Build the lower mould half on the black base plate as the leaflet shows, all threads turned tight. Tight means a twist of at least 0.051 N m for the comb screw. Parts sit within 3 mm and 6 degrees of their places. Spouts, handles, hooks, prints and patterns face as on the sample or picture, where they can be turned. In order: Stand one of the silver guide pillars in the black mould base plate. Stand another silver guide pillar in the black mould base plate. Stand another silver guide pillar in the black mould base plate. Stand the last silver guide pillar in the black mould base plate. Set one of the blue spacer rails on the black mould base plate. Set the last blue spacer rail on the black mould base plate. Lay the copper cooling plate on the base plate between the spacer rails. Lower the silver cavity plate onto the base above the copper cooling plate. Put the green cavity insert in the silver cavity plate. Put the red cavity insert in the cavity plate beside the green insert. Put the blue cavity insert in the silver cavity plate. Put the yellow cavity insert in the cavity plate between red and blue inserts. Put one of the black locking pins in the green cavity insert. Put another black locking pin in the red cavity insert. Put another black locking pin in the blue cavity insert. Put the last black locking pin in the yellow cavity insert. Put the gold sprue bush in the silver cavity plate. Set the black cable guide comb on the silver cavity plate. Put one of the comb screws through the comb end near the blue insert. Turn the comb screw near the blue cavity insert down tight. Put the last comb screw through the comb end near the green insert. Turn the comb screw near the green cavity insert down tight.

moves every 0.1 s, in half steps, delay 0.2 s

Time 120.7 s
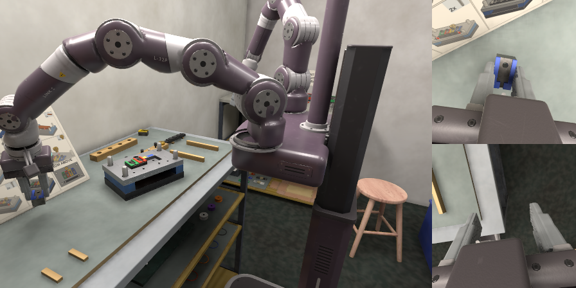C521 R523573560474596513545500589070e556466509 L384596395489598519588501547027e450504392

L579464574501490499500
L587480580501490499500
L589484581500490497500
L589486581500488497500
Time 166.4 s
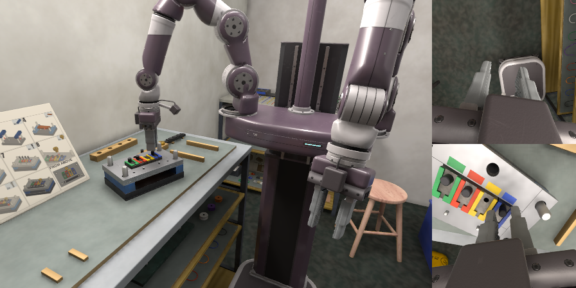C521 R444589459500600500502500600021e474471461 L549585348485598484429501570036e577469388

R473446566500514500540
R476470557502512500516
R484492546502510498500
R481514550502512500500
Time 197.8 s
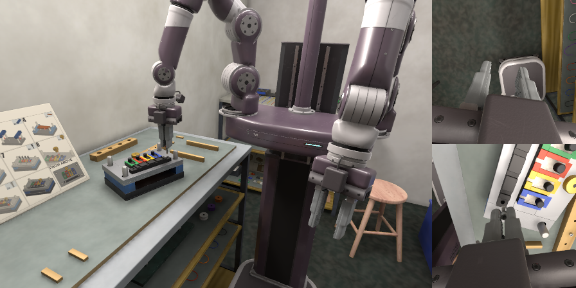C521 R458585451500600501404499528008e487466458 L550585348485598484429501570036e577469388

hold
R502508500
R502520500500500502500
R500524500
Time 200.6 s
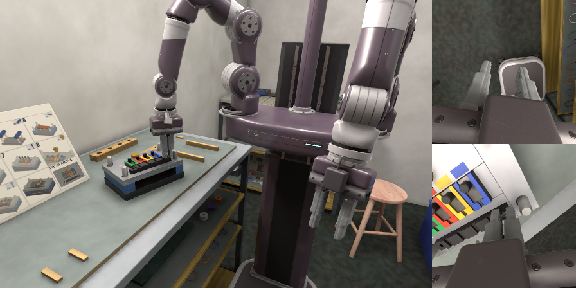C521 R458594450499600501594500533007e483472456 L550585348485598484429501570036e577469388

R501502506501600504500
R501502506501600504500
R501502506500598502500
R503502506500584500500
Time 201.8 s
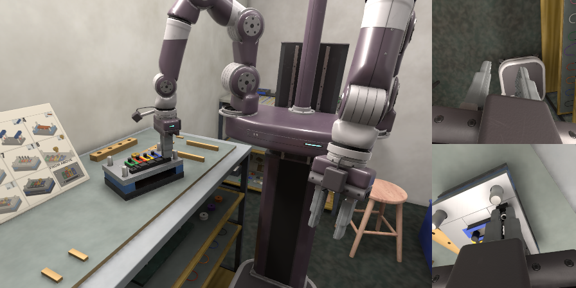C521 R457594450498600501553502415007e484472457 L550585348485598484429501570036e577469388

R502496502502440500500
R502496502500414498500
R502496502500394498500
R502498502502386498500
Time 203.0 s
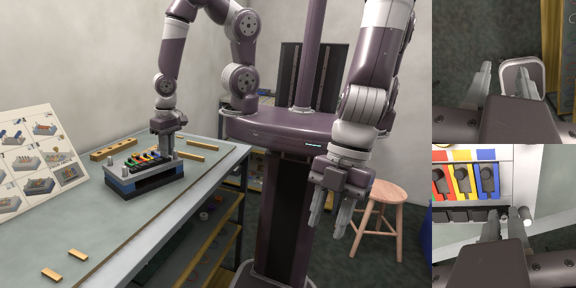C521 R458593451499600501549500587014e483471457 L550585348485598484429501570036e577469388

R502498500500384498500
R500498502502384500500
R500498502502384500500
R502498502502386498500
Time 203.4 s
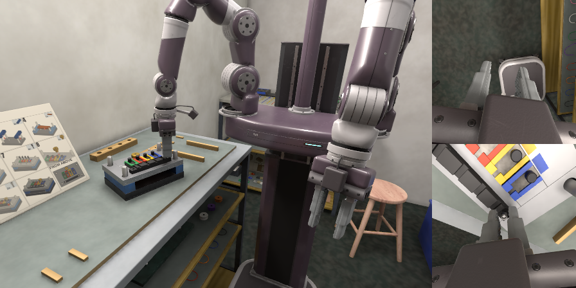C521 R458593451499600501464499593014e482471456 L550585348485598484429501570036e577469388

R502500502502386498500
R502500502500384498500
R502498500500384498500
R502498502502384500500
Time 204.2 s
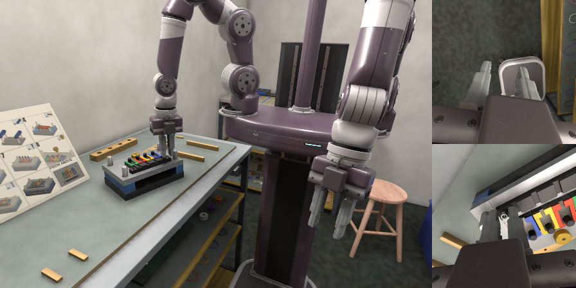C521 R457593451499600501415499447014e479470456 L550585348485598484429501570036e577469388

R502498500500386500500
R502502502500404498500
R502504502500426498500
R502502502500458500500
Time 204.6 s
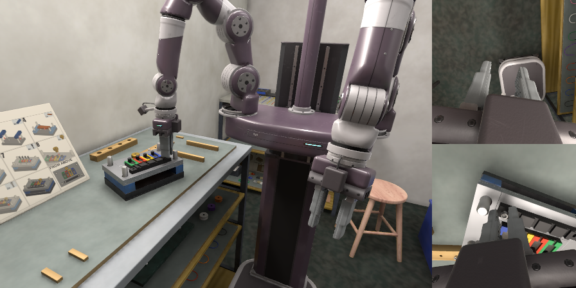C521 R457594451499600501485501401014e478470455 L550585348485598484429501570036e577469388

hold
hold
hold
hold
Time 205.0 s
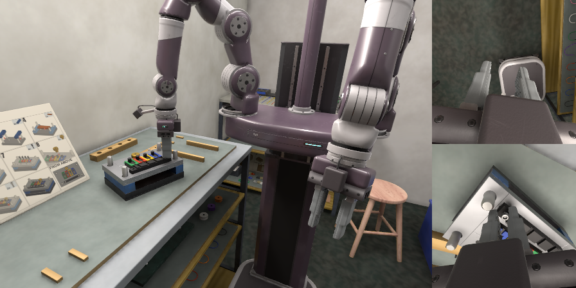C521 R458594451499600501511501401014e477470455 L550585348485598484429501570036e577469388

hold
R502498502500500500485
R502496500500506500500
R500496502500530500500
R500496502500558502500
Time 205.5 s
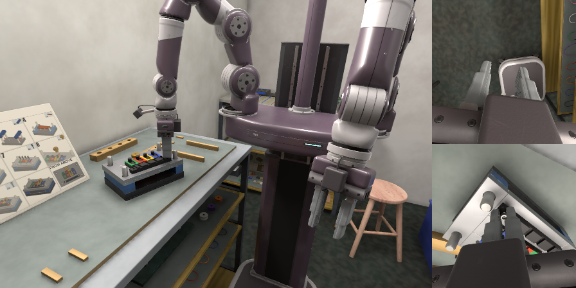C521 R458594451499600501510501401009e477470455 L550585348485598484429501570036e577469388

R500496500498586502500
R500498500498606502500
R500498502500614502500
R500498500500616502500
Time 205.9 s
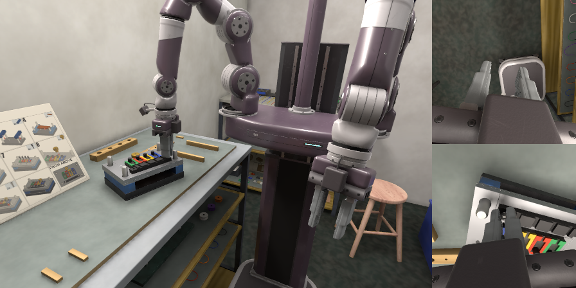C521 R458594451499600501460500408008e478470455 L550585349485598484429501570036e577469388

R500498500498616502500
R500498500498616502500
R500498500500616502500
R500498500500616502500
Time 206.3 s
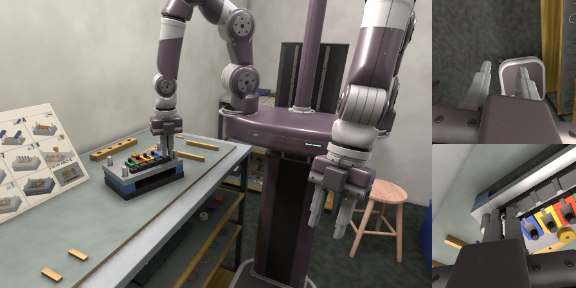C521 R458594451499600501404499473008e479470455 L550585349485598484429501570036e577469388

R500498500499616504500
R500498500498616502500
R500498500498616502500
R500498500498616502500
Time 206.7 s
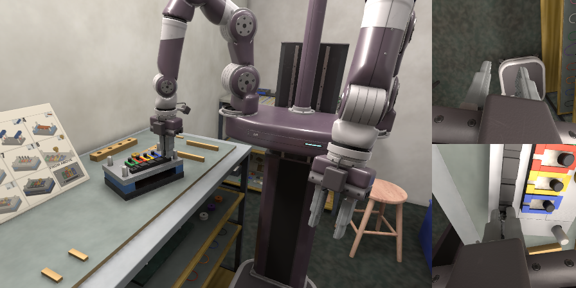C521 R458594451499600501418498557008e480471456 L550585349485598484429501570036e577469388

R500498500498616502500e513504504 Le500500498
R500498500500618502500
R500498500500616502500
R500498500498616502500
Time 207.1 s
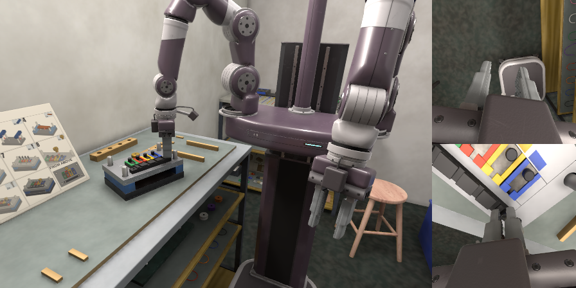C521 R458594451499600501492499600008e481471456 L550585349485598484429501570036e577469388

R500498500498616502500
R500498502500616502500
R500498502501616504500
R500498502501616504500
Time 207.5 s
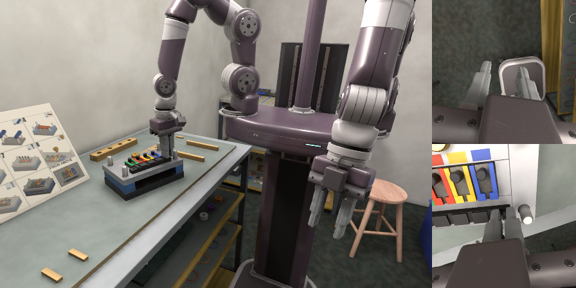C521 R458594451499600501572500569008e482472456 L550585349485598484429501570036e577469388

R500498502500616502500
R500498502498616502500
R500498502500616502500
R500498502500614502500
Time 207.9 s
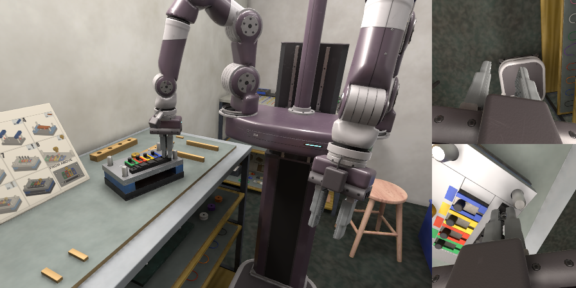C521 R458594451499600501599501488008e483472457 L550585348485598484429501570036e577469388

R500498502501598504500
R500498502500574502500
R500498502500540500500
hold
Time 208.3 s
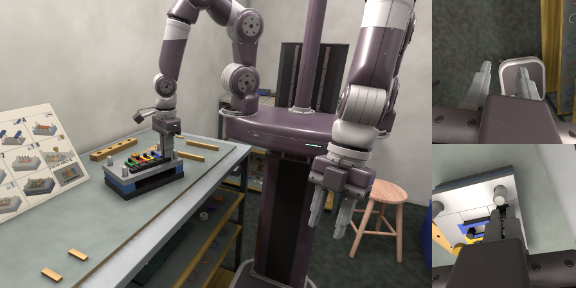C521 R458594451499600501562502421008e484472457 L550585348485598484429501570036e577469388

R502498502500502502500
hold
hold
R502498502502500500510
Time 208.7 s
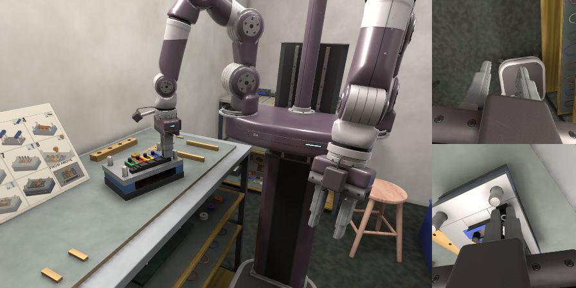C521 R458594451498600501552501415008e484472457 L550585348485598484429501570036e577469388

R502498502502500500506
hold
hold
R502498500500494500500
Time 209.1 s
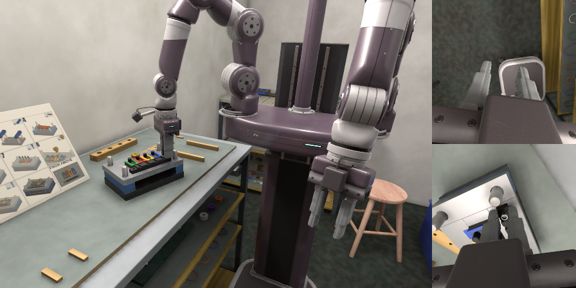C521 R458594451499600502552502415014e484472457 L550585348485598484429501570036e577469388

R500498500500470500500
R500498502500442500500
R502498502500414498500
R502498502500394498500
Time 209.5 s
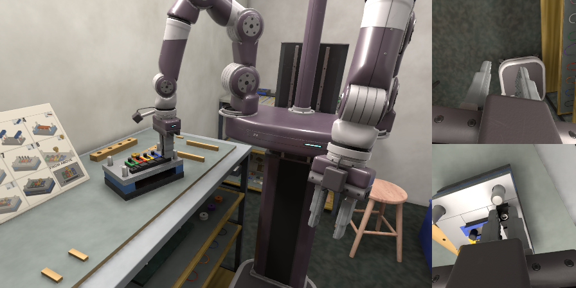C521 R457594451498600502565502424014e484472457 L550585348485598484429501570036e577469388

R502498502500386498500
R502498502500384500500
R502498500500384500500
R502498500502384498500
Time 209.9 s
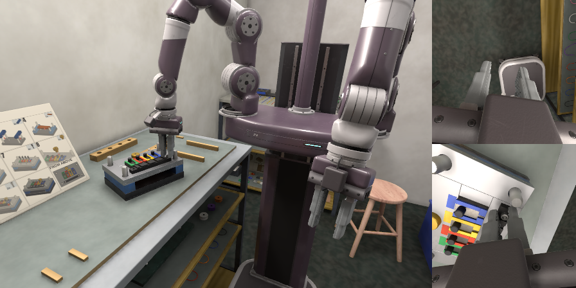C521 R458594451499600501600501494014e483472457 L550585348485598484429501570036e577469388

R502498502502384498500
R502498502502384498500
R500498502500384498500
R502498502500384498500
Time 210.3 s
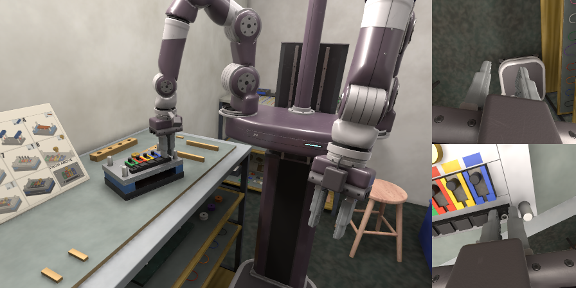C521 R458594451499600501568500573014e483472457 L550585348485598484429501570036e577469388

R502500502500384500500
R502498502502384500500
R502498502502384498500
R502498500502384498500
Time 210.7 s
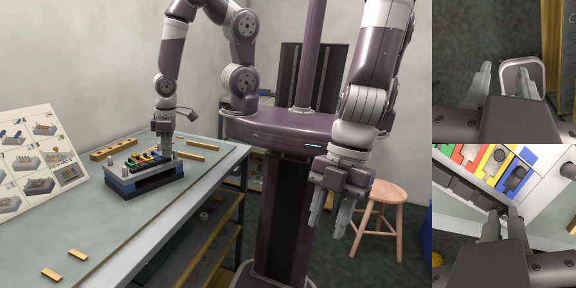C521 R458594451498600501486499599014e482471456 L550585348485598484429501570036e577469388

R500498500500384500500
R502498502500386498500
R502498502502386498500
R502498502502384500500
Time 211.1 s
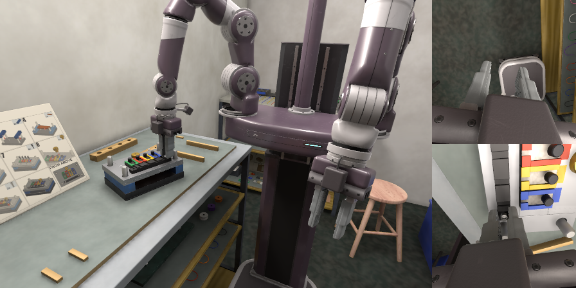C521 R458594451499600501415498553014e481471456 L550585348485598484429501570036e577469388

R502500502500384500500
R502498502500384498500
R500498502502384498500
R500498502502384500500
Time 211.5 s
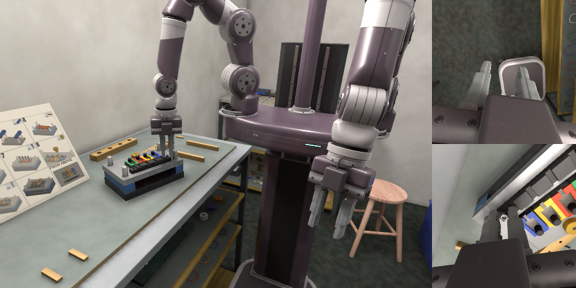C521 R458594451499600501405499468014e480470456 L550585348485598484429501570036e577469388

R502498500500384500500
R502498500500388498500
R502500502500404498500
R502500502500426500486
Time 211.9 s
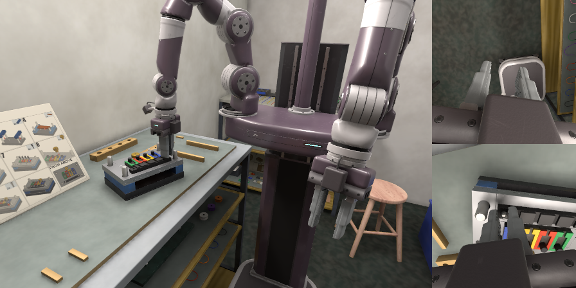C521 R457594450499600501465501406014e478470455 L550585348485598484429501570036e577469388

R502498502500458500500
hold
hold
R502498502500506500500
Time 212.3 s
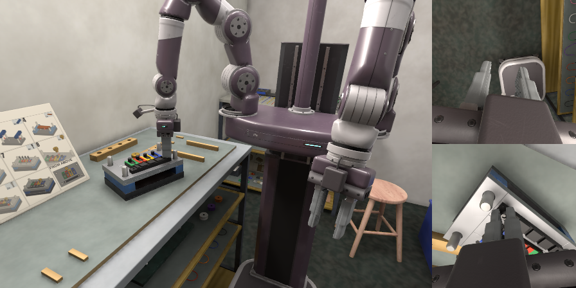C521 R457594451499600501510501400008e477470455 L550585348485598484429501570036e577469388

R502498502500530502500
R502498502500560502500
R502498502500588500500
R502498502498606502500
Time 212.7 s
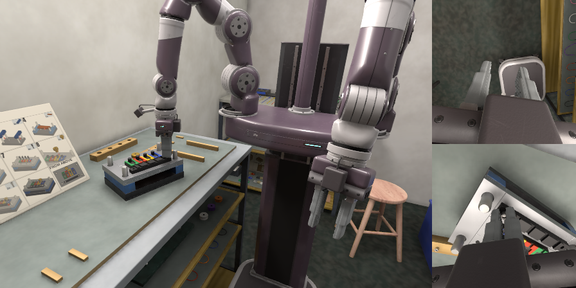C521 R457594451498600501494501400007e477470455 L550585348485598484429501570036e577469388

R502498500498614502500
R502498500500616502500
R502498500500616502500
R502498500498616502500
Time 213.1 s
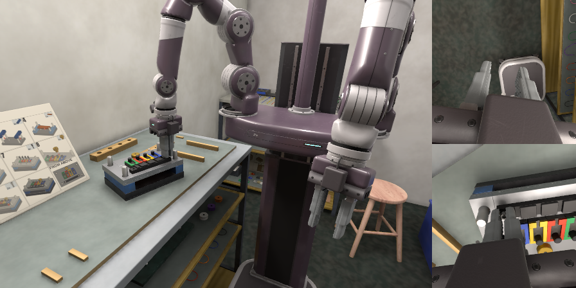C521 R458594451499600501424500436007e478470455 L550585349485598484429501570036e577469388

R502498500498616502500
R500498500498616502500
R500498498498616502500
R500498498498616502500
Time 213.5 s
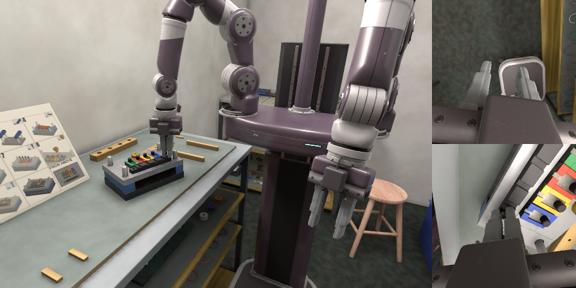C521 R458594451499600502402499518007e480471456 L550585349485598484429501570036e577469388

R500498498499616504500
R500498500499616504500
R498498500498616502500
R498498500498616502500
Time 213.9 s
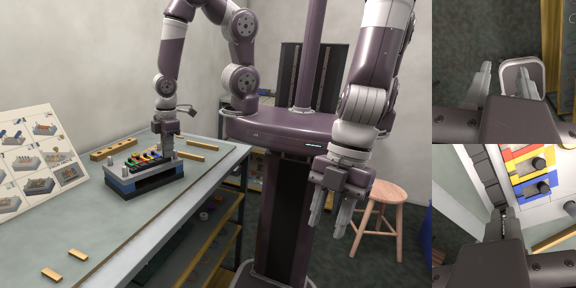C521 R458594451499600502452498588007e481471456 L550585349485598484429501570036e577469388

R498498500498616502500
R498498500499616504500e511504502 Le500500498
R498498502501616504500
R498498502500616502500
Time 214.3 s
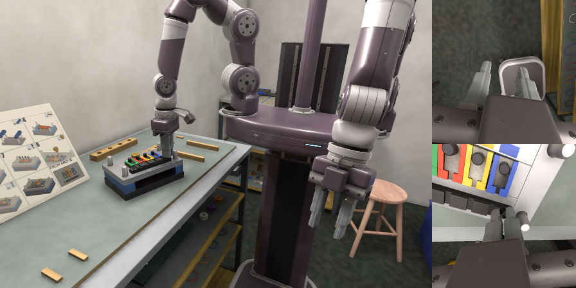C521 R458594450499600501537499593007e481471456 L550585348485598484429501570036e577469388

R498498502498616502500
R498498502498616502500
R500498502501616504500
R501498504501616504500
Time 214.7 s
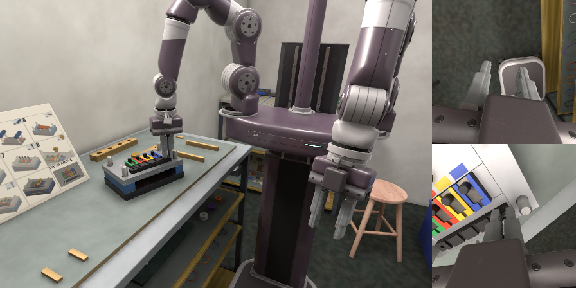C521 R458594450499600501595500530007e483472457 L550585348485598484429501570036e577469388

R501498504500616502500
R501498504500612502500
R503498504500596502500
R503498504500574502500
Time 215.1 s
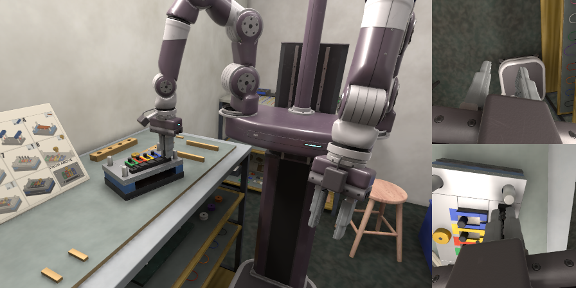C521 R457594450499600501584501446007e484472457 L550585348485598484429501570036e577469388

R502498502500542500500
hold
hold
R502498502500500500510
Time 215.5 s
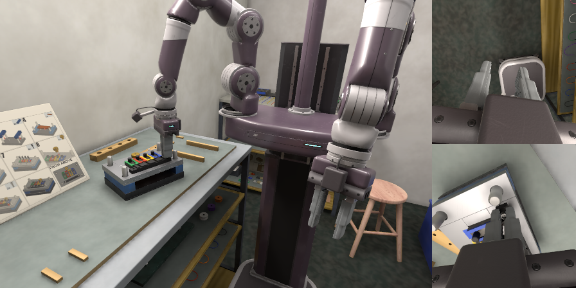C521 R457594450499600501551501414007e484473457 L550585348485598484429501570036e577469388

R502498502500500500507
hold
R502498502
R502498502500494500500
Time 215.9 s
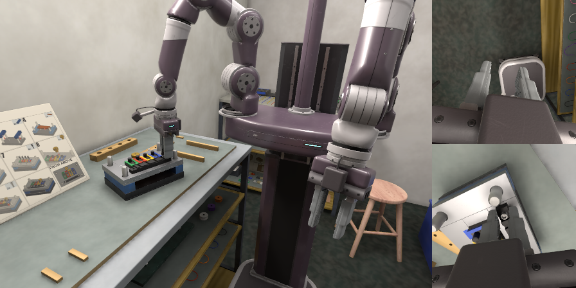C521 R457594451499600501551501414014e484473457 L550585348485598484429501570036e577469388

R502498502500470500500
R502498502500442500500
R502498502502414500500
R502498502502394500500
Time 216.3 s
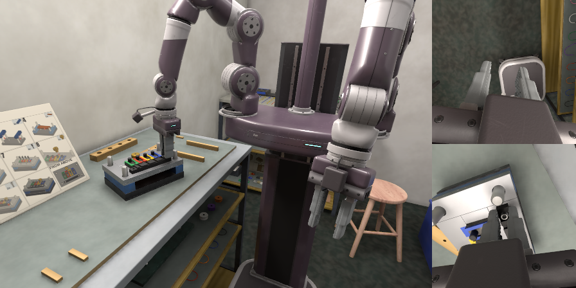C521 R458594451499600501564501423014e484472457 L550585348485598484429501570036e577469388

R502498500500386498500
R500498500500384498500
R500498502500384498500
R502498502500384498500
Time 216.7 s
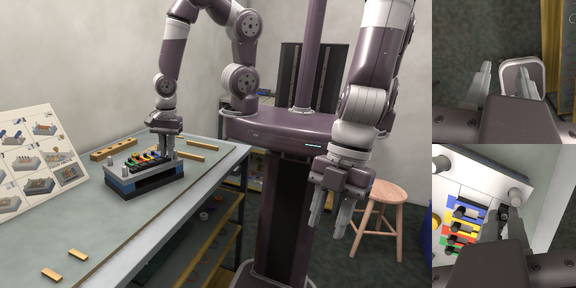C521 R458594451499600501600501493014e484472457 L550585348485598484429501570036e577469388

R502498502502384500500
R502498502502384500500
R502498500500384498500
R502498500500384498500
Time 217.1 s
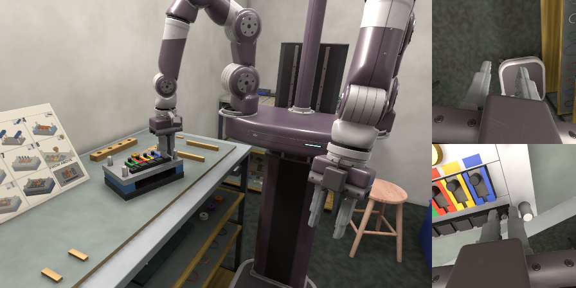C521 R457594451498600502569500573014e483472457 L550585349485598484429501570036e577469388

R502500502502384498500
R502500502502384498500
R502498502500384498500
R500498502500384500500
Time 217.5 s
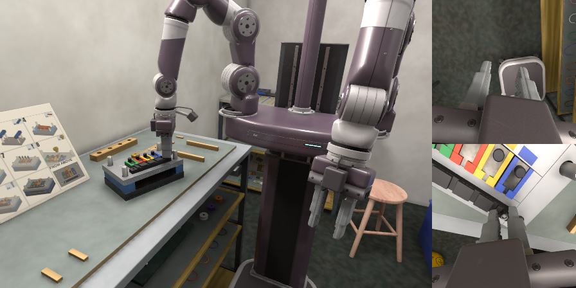C521 R458594451499600501488498599014e482471456 L550585349485598484429501570036e577469388

R500498502502384500500
R502498502502384498500
R502498502500384498500
R502498500500384500500
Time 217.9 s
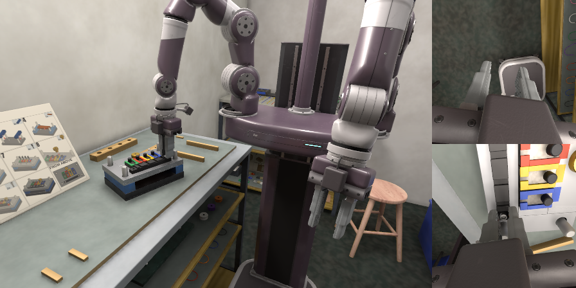C521 R457594451499600501415498553014e481471456 L550585349485598484429501570036e577469388

R502498502502384500500
R502498502502384498500
R502498502500382498500
R500498500500384500500
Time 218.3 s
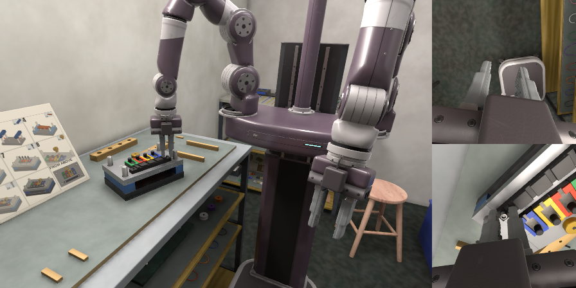C521 R458594451499600501405499468014e480471456 L550585348485598484429501570036e577469388

R502498502500384500500
R502498502502386498500
R502500502502404500500
R502500500500426500486
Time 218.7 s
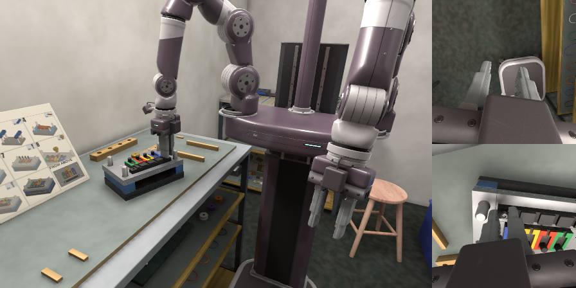C521 R458594451499600501465501406014e479470455 L550585348485598484429501570036e577469388

R502498500500458500500
R502498502
hold
R502498502500506500500
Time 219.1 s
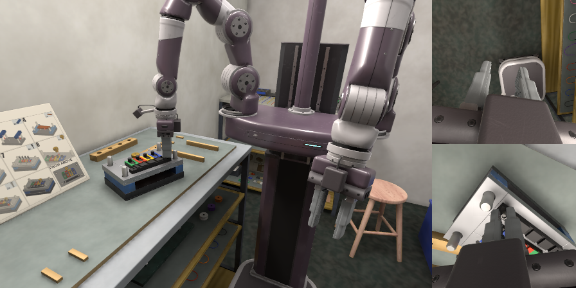C521 R458594451498600502510502401008e478470455 L550585348485598484429501570036e577469388

R502498502500530500500
R502498502498560500500
R502498502498588502500
R502498502500606502500
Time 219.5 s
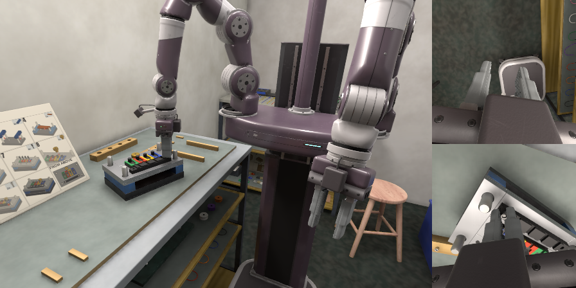C521 R458594451499600501494501400008e478470455 L550585348485598484429501570036e577469388

R502500502500612502500
R502500500498616500500
R502500500498616500500
R500500500500616502500
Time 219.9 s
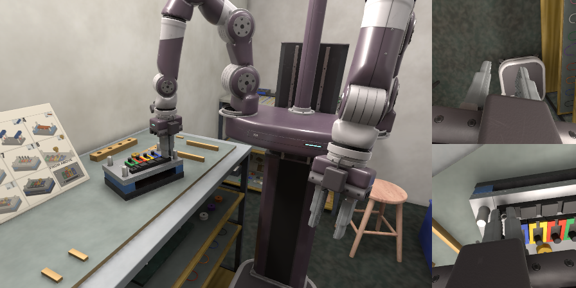C521 R458594451498600501424500435008e479470455 L550585348485598484429501570036e577469388

R500500500500616502500
R500500500498616502500
R500500500498616502500
R500500500498616502500
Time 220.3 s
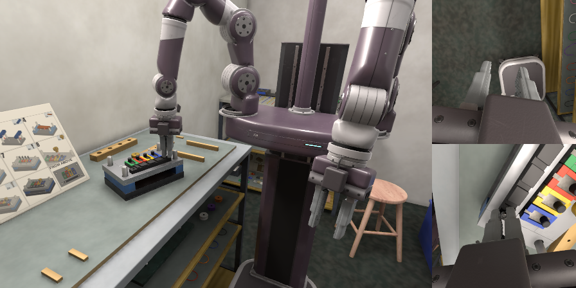C521 R458594451499600502402499517008e480471456 L550585348485598484429501570036e577469388

R500500500498616502500
R500500500498616502500e511504502 Le500500498
R500500500500616502500
R500500500500616502500
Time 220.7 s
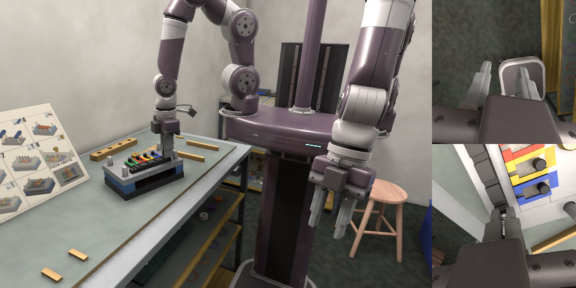C521 R458594451499600501451499587008e481471456 L550585349485598484429501570036e577469388

R500500500498616502500
R500500502498616502500
R500500502500616502500
R500500502500616502500
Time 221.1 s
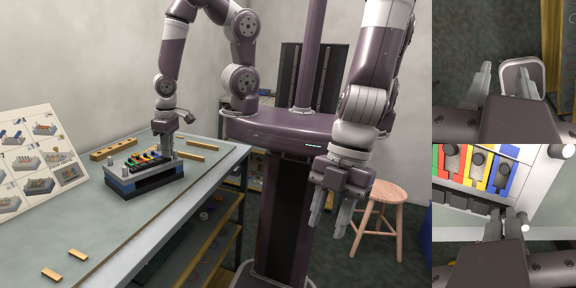C521 R458594451499600501537500593008e482472456 L550585349485598484429501570036e577469388

R500500502500616502500
R500500502500616502500
R500500502500616502500
R500500502500616502500
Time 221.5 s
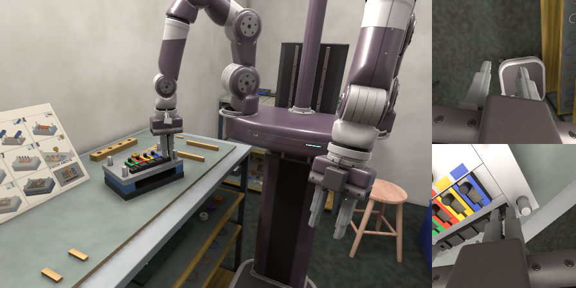C521 R458594450499600501595501530008e483472457 L550585348485598484429501570036e577469388

R500500502500616502500
R500500502500614502500
R500500502500596502500
R502500502500574502500
